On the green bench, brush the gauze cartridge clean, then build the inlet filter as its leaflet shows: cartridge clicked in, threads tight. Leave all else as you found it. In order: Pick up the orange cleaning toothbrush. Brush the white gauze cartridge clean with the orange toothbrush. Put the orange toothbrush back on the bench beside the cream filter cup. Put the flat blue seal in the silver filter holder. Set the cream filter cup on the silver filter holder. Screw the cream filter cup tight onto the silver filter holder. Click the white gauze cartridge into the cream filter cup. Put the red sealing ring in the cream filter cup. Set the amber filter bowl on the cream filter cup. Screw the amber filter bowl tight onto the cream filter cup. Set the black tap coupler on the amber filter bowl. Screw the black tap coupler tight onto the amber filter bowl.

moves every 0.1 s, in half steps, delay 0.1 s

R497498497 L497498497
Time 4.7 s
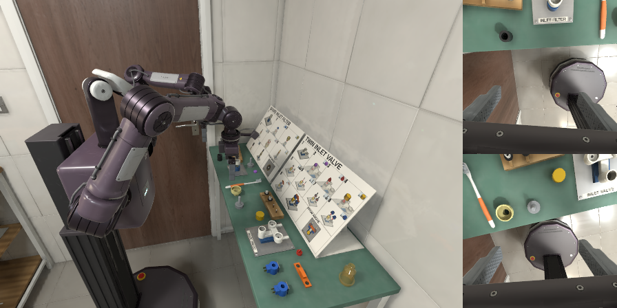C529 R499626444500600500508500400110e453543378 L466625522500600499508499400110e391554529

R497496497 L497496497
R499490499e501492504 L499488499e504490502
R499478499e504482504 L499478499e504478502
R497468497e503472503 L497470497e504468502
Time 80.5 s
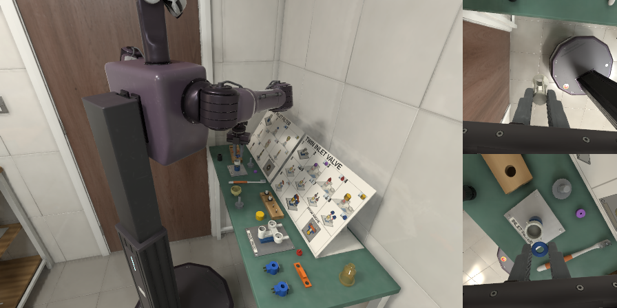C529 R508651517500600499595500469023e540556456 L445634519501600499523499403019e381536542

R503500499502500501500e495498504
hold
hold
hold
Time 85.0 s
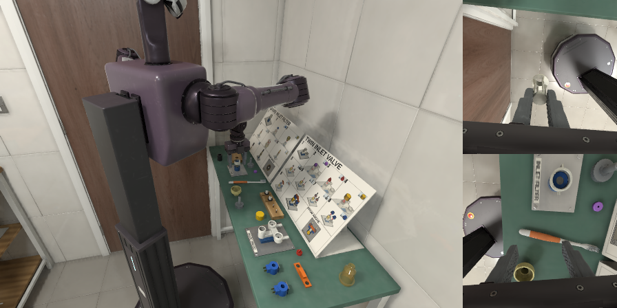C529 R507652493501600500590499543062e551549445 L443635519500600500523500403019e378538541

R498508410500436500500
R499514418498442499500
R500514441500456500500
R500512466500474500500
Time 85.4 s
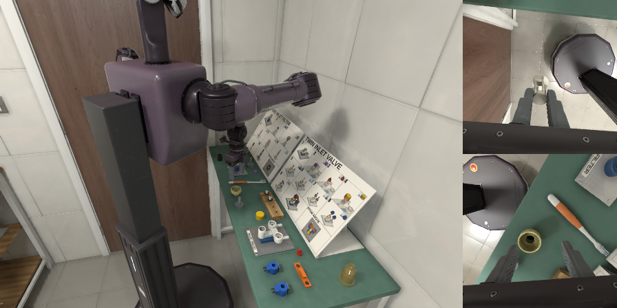C529 R506654473500600500559500581062e557546437 L443635519500600500523500403019e378537541

R498506483500488500500
R499502493
hold
hold
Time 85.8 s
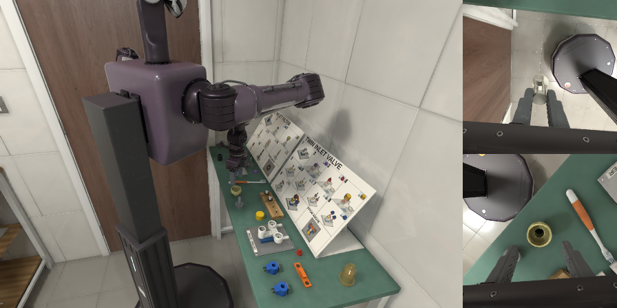C529 R506655469500600500548500588062e558546435 L443635519500600500523500403019e378537541

R499506497
R499514497
R499528497e496512512
R498540499499500502500
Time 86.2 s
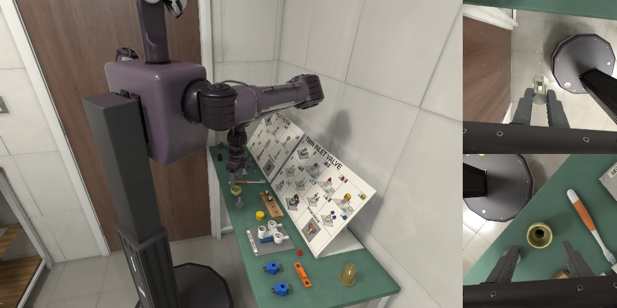C529 R506657469500600500548500587062e558547435 L443635519500600500523500403019e378537541

R497544496
R497542496
R499534497
R501524498
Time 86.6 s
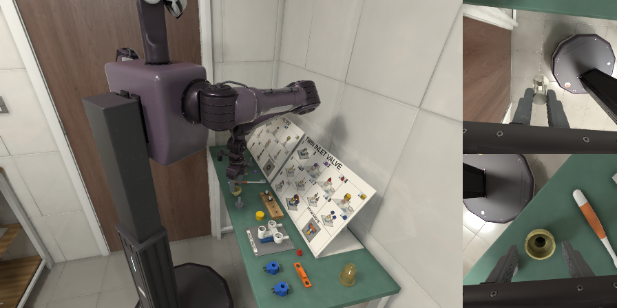C529 R505666469500600499548501588062e556553437 L443635520500600500523500403019e378537541

R502514496
R499508497
hold
hold
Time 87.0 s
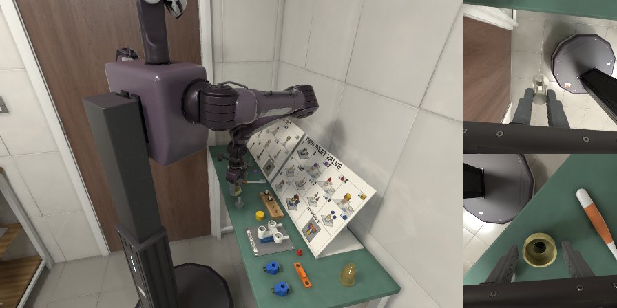C529 R505670469500600499548501588062e556556438 L443635519500600500523500403019e378537541

R501498498500500500460
R501498498500500500460
R499498497500500500460
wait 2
R501500498500500500460
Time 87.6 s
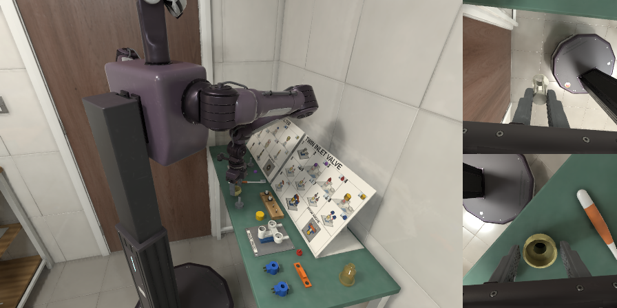C529 R505670469500600499548501587050e555556438 L443635519500600500523500403019e378538541

R501500498500500500490
R502500496502500501490
R500500496502500501490
hold
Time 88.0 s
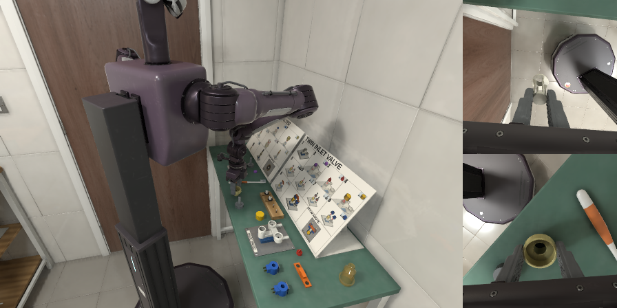C529 R505670469499600499548501588045e556556438 L443635519500600500523500403019e378537541

R499500497
hold
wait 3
R501484498
R501464498500494500500
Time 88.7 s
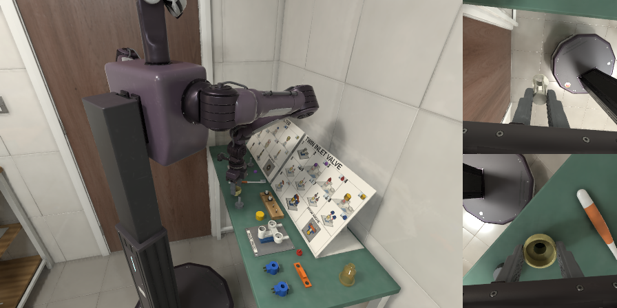C529 R505670469499600499548501587045e556556438 L443635519500600500523500403019e378537541

R501442503500470500500e501450503
R501424512500446500500
R500420530500434500500
R501428546500430500500
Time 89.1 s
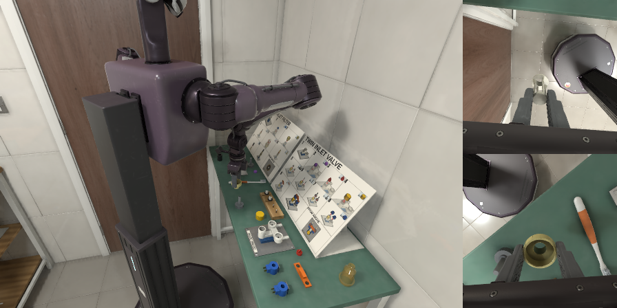C529 R505658470499600500528500596045e556546438 L443634519500600500523500403019e378537541

R501444566500428500500
R504464582500426500500e463458539
R504480590500426500500
R503490592502428501500
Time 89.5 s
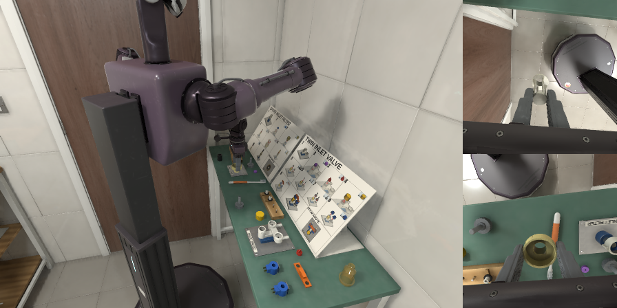C529 R506646485500600499473501596045e551534444 L443635519500600500523500403019e378537541

R503494592502428501500
R505494589503428499500
R504492586503430499500e439490547
R503492579502436501500
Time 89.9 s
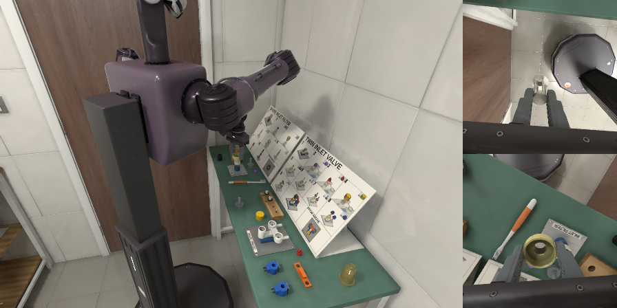C529 R507645506500600499426501567045e540532454 L443635520500600500523500403019e378537541

R503494558502452501500e462510529
R502496535502470501500e482518517
R501498514502486501500e491512509
Re495508504
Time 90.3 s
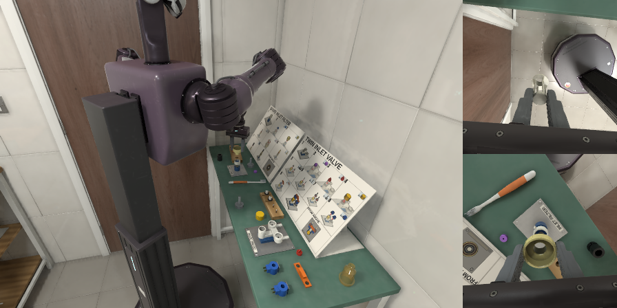C529 R508644520500600499407500536045e531532461 L442635520500600500523500403019e378537541

hold
hold
R498506495
R500516496
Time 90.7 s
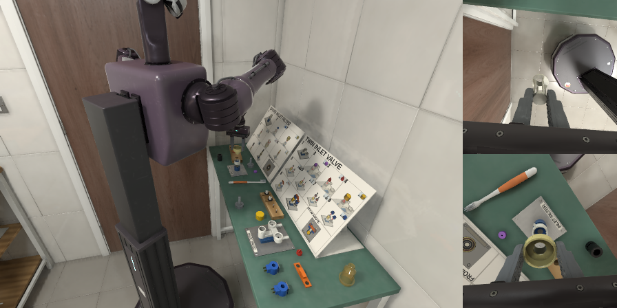C529 R508644520499600500406500534045e531532461 L443634519500600500523500403019e378537541

R500528496501500498500e498532508
R500536496e503544506
R500536496
R500530496
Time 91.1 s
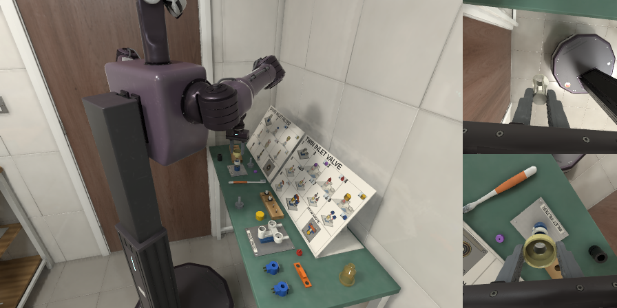C529 R507650520500600500406500534045e532538462 L443635520500600500523500403019e378537541

R499522497
R499516497e498520504
R500510496e503526499
R500506496500508500500e503522499
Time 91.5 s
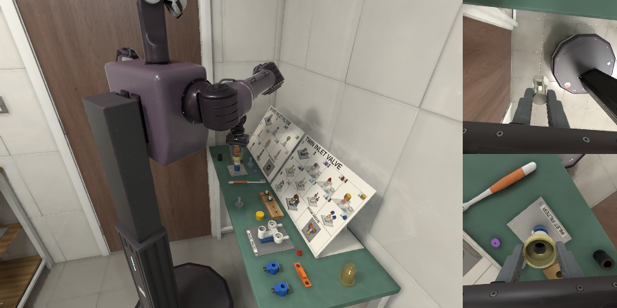C529 R508655520500600500406500534045e531543463 L443635519500600500523500403019e378537541

R500506496500546500500
R500506496500586500500
R500506496500604500500
R500506496500608500500
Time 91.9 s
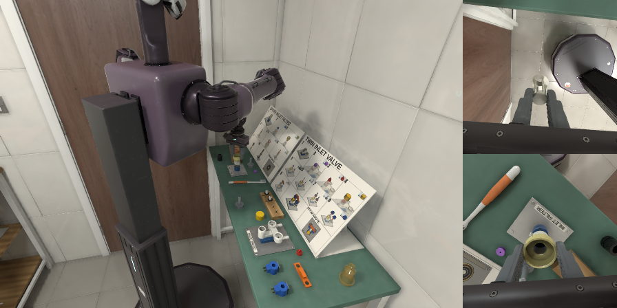C529 R508655520500600500423501563045e533548461 L443634519500600500523500403019e378538541

R500506496502608501500e507530495
R500506496500608500500
R500506496500608500500
R501506494500608500500
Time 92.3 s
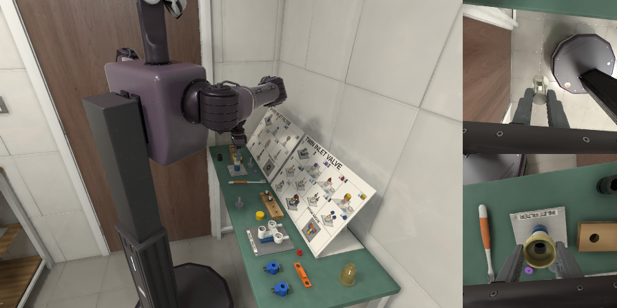C529 R507655520500600500493500600045e536554460 L443635519500600500523500403019e378538541

R501506494500610500500e500532496
R501506494501610498500
R501506494501608498500
R501506494500608500500e496520498
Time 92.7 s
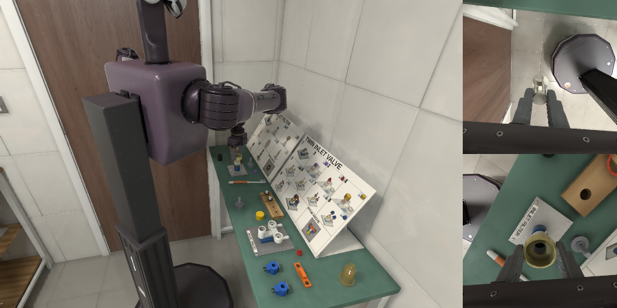C529 R507655520500600500569500572045e537561458 L443635519500600500523500403019e378537541

R501504494500608500500e497508501
R499504493501608498500e496504503
R499504493501608498500e496500503
R499504493501602498500
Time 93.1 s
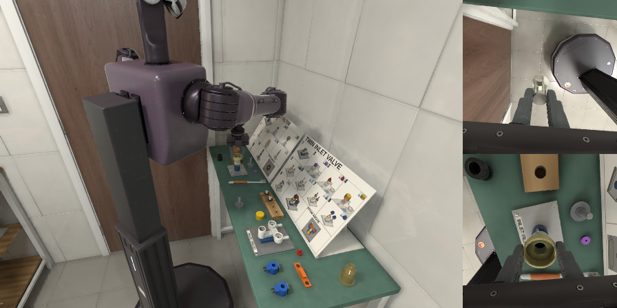C529 R508656520500600500600500499045e537563457 L442635519500600500523500403019e378537541

R499504493500564500500
R499504493500522500500
hold
hold
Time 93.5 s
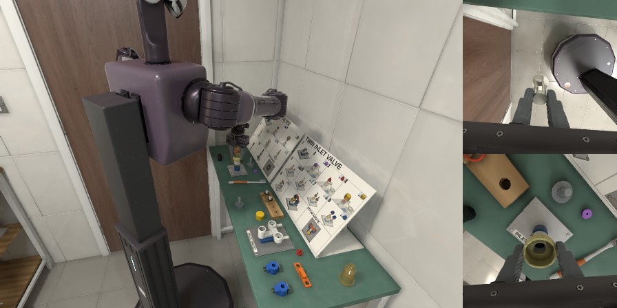C529 R508656520500600500588500453045e537564456 L443635519500600500523500403019e378537541

R499504493498500499514
R499504493498500499510
hold
hold
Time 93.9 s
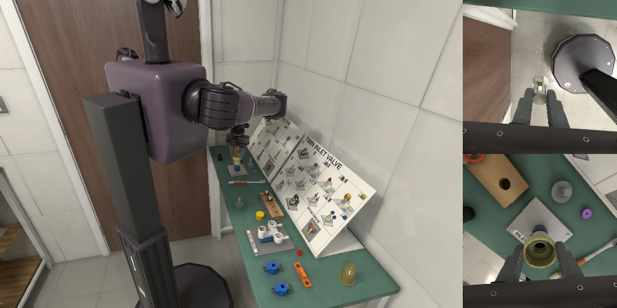C529 R508656520500600500588500453045e537564457 L443635519500600500523500403019e378537541

hold
hold
hold
hold
R499498497502492501500
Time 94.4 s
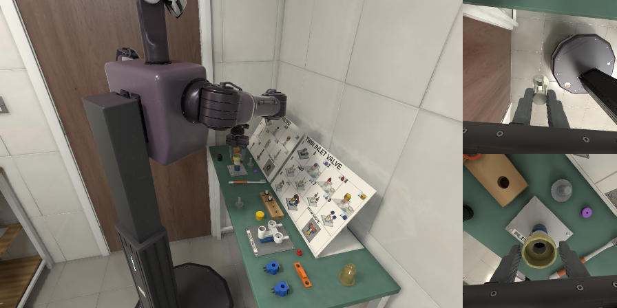C529 R507656520500600499588499453055e537565457 L443634519500600500523500403019e378537541

R499494497502480501500
R502494496500454500500e495484509
R502496496500420500500
R499498497500400500500
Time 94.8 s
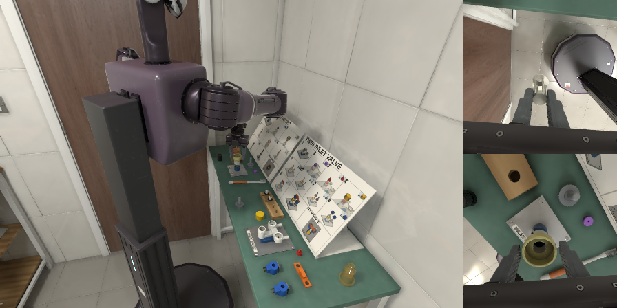C529 R508656520500600500598500478055e537563457 L443634519500600500523500403019e378537541

R499498497500396500500e491470513
R499498497500394500500
R499498497500394500500
R500498496500394500500
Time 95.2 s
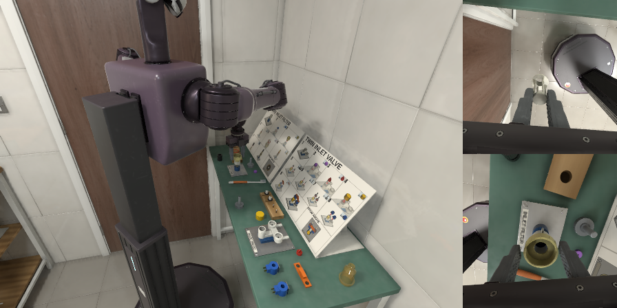C529 R507656520500600500583500556055e536556459 L443635519500600500523500403019e378537541

R502498496500394500500e488468510
R501498498500394500500
R499498497500396500500
R499498497502396501500e484466509
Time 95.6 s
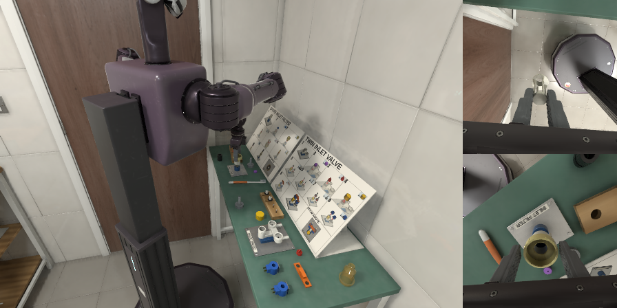C529 R507656520501600500517500599055e534550461 L443635519500600500523500403019e378537541

R499498497502394501500
R500498496500394500500e487486507
R500498496500394500500e494502503
R502498496500394500500e496500503
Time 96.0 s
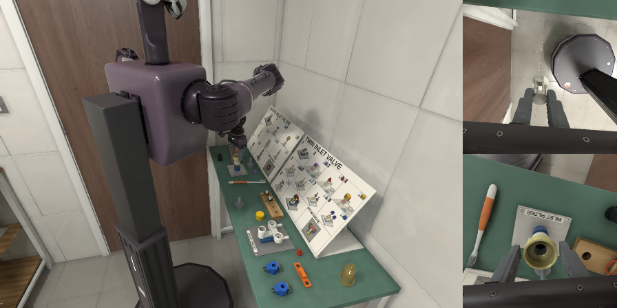C529 R507656520500600500440500580055e532543462 L442634519500600500523500403019e378538541

R502498496500396500500e496502503
R499498497500396500500e496504503
R499500497500394500500e496504503
R500500496500394500500e497508501
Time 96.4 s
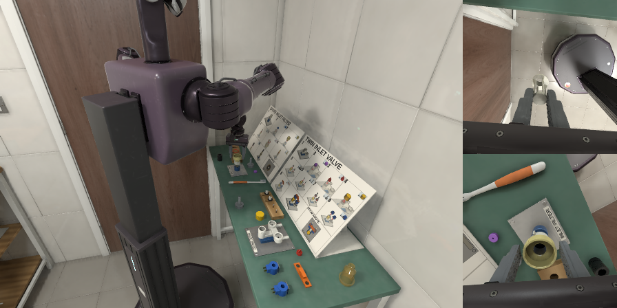C529 R507656520501600500401501511055e532543462 L443635519500600500523500403019e379537541

R501498498499394502500e496500503
R502498496499394502500e496502503
R501498498500394500500e499506502
R499500497500394500500e499508502
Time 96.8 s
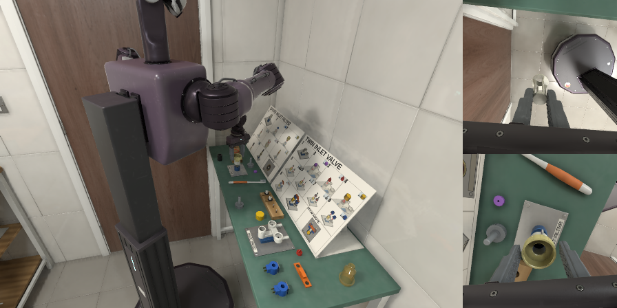C529 R507655520500600500424500435055e531543462 L443634519500600500523500403019e379537541

R499498497500394500500e496502503
R502496496500396500500e496496503
R500500496500394500500e496496503
R499498497500418500500
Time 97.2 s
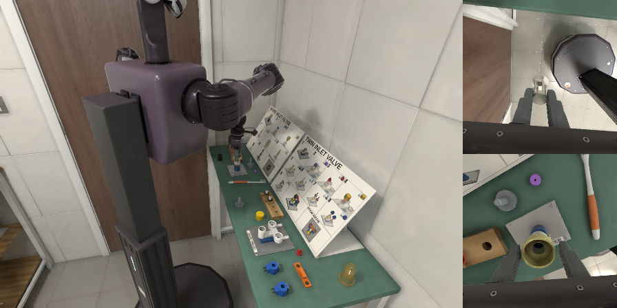C529 R507656520500600500495500400055e531543463 L443635519500600500523500403019e378537541

R499498497500462500500
hold
hold
R500498496500500500460
R500498496500500500460
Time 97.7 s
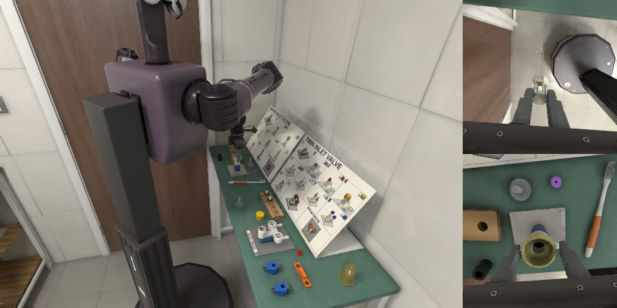C529 R507656520501600500522500403055e530542463 L443635519500600500523500403019e378537541

R501498498500500500460
hold
R500500496500500500460
R501500494500502500490
R501500494500508500490
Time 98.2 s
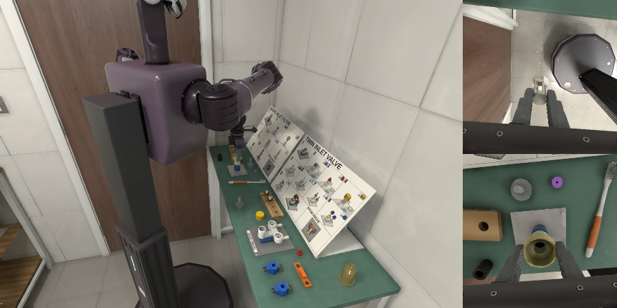C529 R507656520501600500522500403045e530542463 L442635520500600500523500403019e378537541

R501502494500522500490
R501502494500548500500
R501502494500580500500
R501502494500600500500
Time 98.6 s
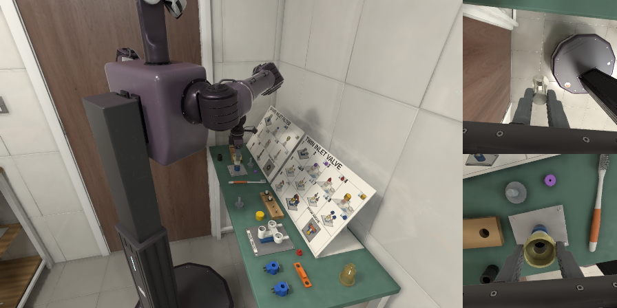C529 R507656520500600500503500400045e531543463 L443635520500600500523500403019e378537541

R499502493500606500500
R499502493500606500500
R499502493500608500500
R499502493500608500500
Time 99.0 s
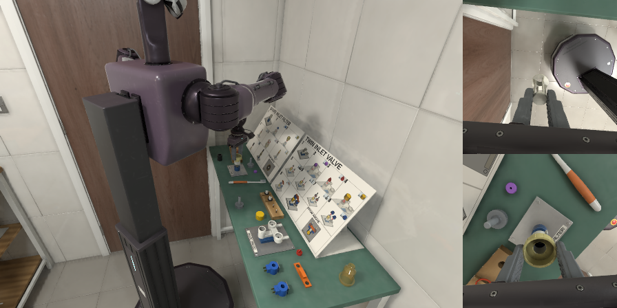C529 R507656520500600500432500426045e535550461 L443635520500600500523500403019e378537541

R499502493501606498500
R499502493501606498500
R499502493501608498500
R499502493501608498500
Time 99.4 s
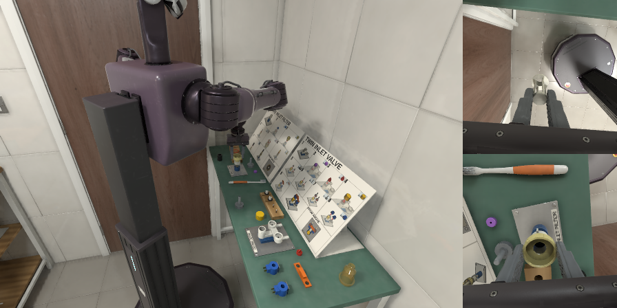C529 R508656520500600500400500499045e537558458 L443635520500600500523500403019e378538541

R499502493500606500500
R499502493500606500500e494512503
R498502492498608499500
R498502492498606499500e494502503
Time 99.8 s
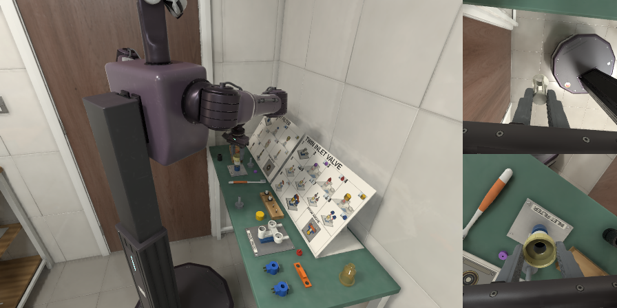C529 R508656520500600500430500572045e537562457 L443634519500600500523500403019e378537541

R498500492498606499500e495496504
R498500492498608499500e494504503
R498500492498608499500e494500503
R497500494500606500500e492502507
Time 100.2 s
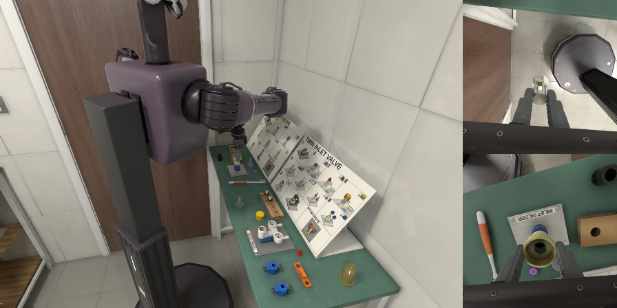C529 R508656520500600500505500600045e537563457 L443635520500600500523500403019e378537541

R498500495500606500500e495500504
R498500495500606500500e495500504
R498500495500606500500e493504505
R498500495500606500500e493502505
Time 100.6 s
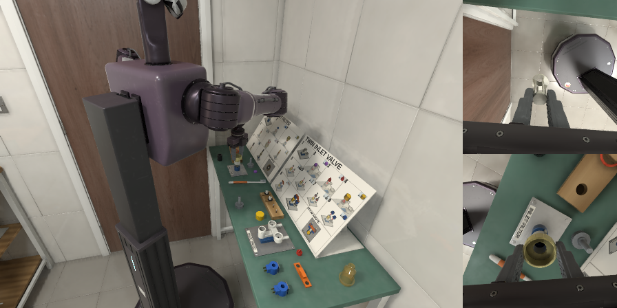C529 R508656520500600500576499566045e537562457 L443635519500600500523500403019e378538541

R498500495500606500500e496500503
R498500495500606500500e495500504
R498500495500606500500
R498500495500606500500
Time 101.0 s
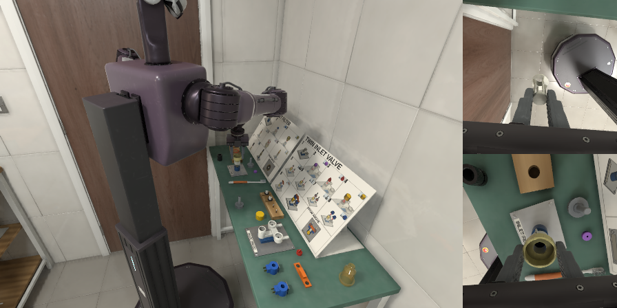C529 R508656520501600500599499490045e537562457 L443635519500600500523500403019e378538541

R498500495500606500500e495522497
R500500496500582500500
R500500496500538500500
hold
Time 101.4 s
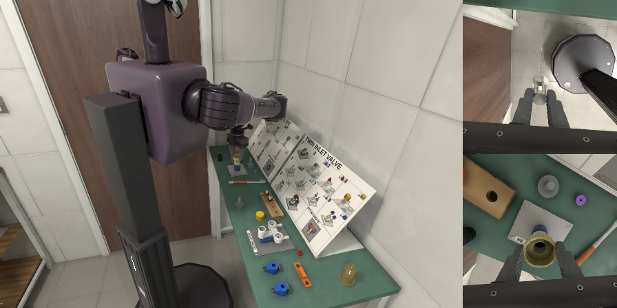C529 R507656520500600500567500426045e537566456 L443635520500600500523500403019e378537541

hold
R500500496500500500515
R500500496500500500510
hold
hold
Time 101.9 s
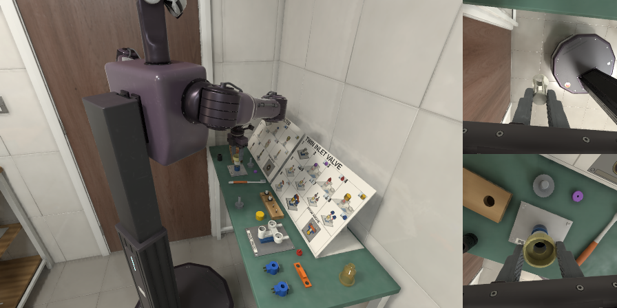C529 R507656520500600500564500423046e537567456 L443635519500600500523500403019e378537541

R500498496500498500500
R500498496500486500500
R501498498500468500500
R501498498500436500500
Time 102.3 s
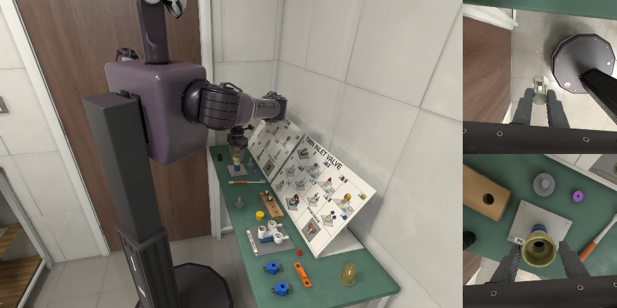C529 R507656520500600499567499426055e537567456 L443635519500600500523500403019e378537541

R499498497500408500500
R499496497502398501500e500470509
R500498496500396500500
R502498496500394500500
